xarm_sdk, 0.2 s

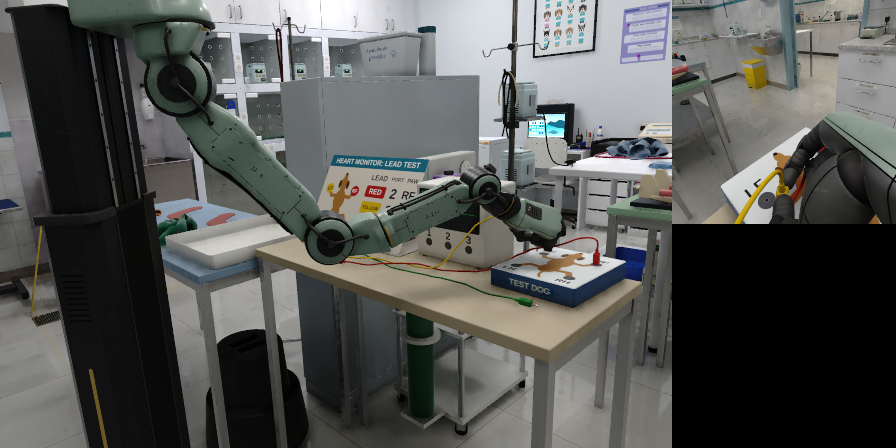R 815 253 88, 18 62 -77, 96 -29 0, 0, tips 22 41 128, 25 67 131, 8 54 76, -14 52 68. Base. Camera 447 -919 436, -10 97 -24, 99 9 -6
arm.set_servo_cartesian([815.4, 253.4, 88.0, -179.6, -40.0, 72.9])
arm.set_gripper_position(3)
arm.move_thumb(21.9, 40.9, 128.0)
arm.move_index(25.4, 67.3, 131.4)
arm.move_middle(7.9, 53.6, 76.3)
arm.move_ring(-13.5, 51.7, 67.7)
base.move(0.0, 0.0, 0.0)

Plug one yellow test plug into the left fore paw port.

arm.set_servo_cartesian([821.2, 256.9, 89.0, -179.5, -40.0, 72.9])
arm.set_gripper_position(0)
arm.move_thumb(24.5, 59.3, 118.2)
arm.move_index(28.8, 46.5, 116.5)
arm.move_middle(7.8, 53.6, 76.2)
arm.move_ring(-13.5, 51.8, 67.7)
base.move(-0.1, 0.0, 0.0)
